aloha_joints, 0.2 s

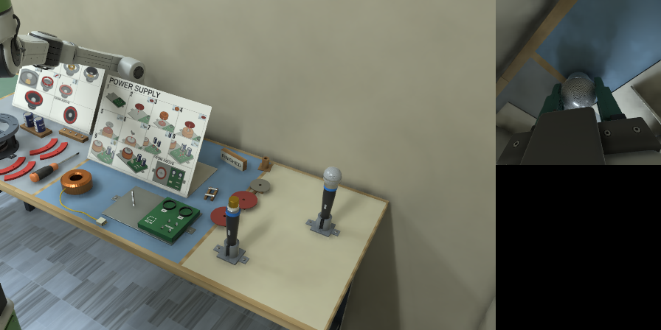R joints -9 71 109 47 -88 -64 21, 885 -190 869, 0 0 -100, -88 -48 0, 50. Torso joints 568. Base. Camera -704 -569 1808, 82 -3 -57, 0 -100 5
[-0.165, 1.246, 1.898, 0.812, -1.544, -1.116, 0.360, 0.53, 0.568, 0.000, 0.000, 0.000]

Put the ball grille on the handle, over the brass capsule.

[-0.194, 1.288, 1.885, 0.888, -1.538, -1.155, 0.322, 0.42, 0.568, 0.000, 0.000, 0.000]
